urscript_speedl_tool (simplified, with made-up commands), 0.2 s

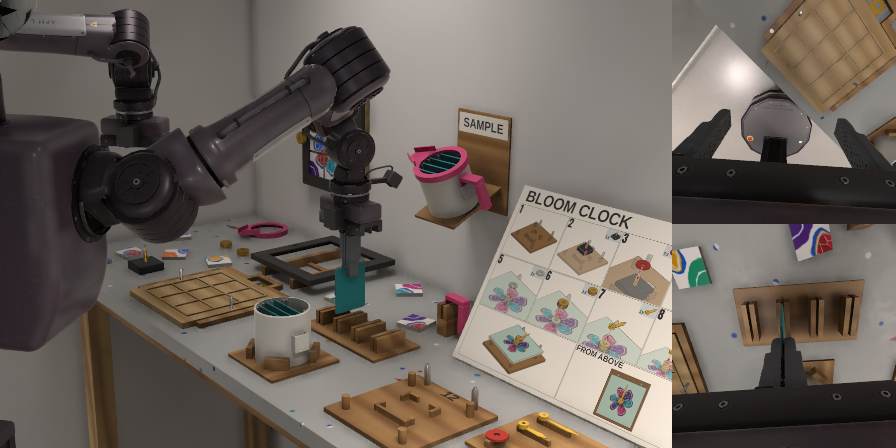R 23 536 1567, 0 100 0, 61 0 -79, 1. L -350 420 1683, 0 100 0, 98 0 -21, 110. Base. Camera 652, 0 28 96, 100 0 0

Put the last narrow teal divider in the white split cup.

right: speedl(in_tool([-0.057, 0.011, -0.199, 0.01, -0.01, -0.71]), a=5)
right: rq_move(254)
left: speedl(in_tool([0.000, 0.000, 0.000, 0.00, 0.00, 0.00]), a=5)
left: rq_move(0)
set_base([0.000, 0.000, 0.00])
